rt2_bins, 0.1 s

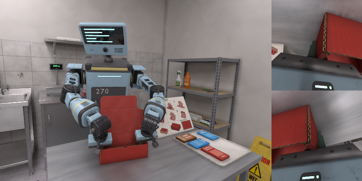R 506 -100 28, -48 -1 -88, 0 -100 0, 9. L 501 140 30, -51 0 -86, 1 -100 -1, 10. Base. Camera 1286 -147 480, -94 29 -16, 29 96 3

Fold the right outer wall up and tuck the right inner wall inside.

0 128 128 128 128 128 128 242 128 128 128 128 128 128 243 128 128 128
